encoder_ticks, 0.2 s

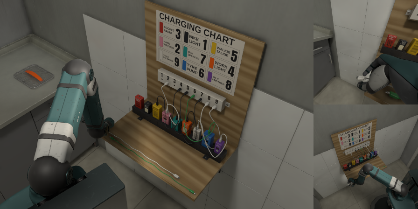R joints 45 66 108 -40 43, 480 -369 849, 48 10 -87, 21 -98 0, 11, tips 15 28 124, 15 65 126, 6 43 74. Torso joints 784. Base. Camera -521 90 1989, 58 -46 -67, -63 -78 0
2558,2799,3275,1596,2543,11,15,28,124,15,65,126,6,43,74,784,0,0,2048

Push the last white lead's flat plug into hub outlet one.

2558,2799,3275,1595,2542,3,15,33,124,15,59,126,6,43,75,784,0,0,2048
